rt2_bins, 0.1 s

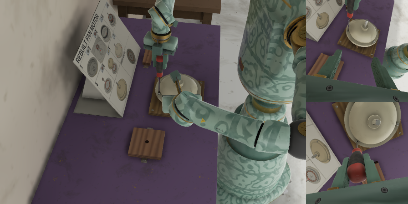R 459 21 215, 1 0 -100, -93 37 -1, 26. L 415 242 258, 0 -76 -64, -100 0 1, 60. Base. Camera 529 1022 1090, -3 -68 -73, -100 4 0

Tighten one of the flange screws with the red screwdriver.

0 127 128 128 128 128 84 254 128 128 128 128 128 128 116 128 128 128
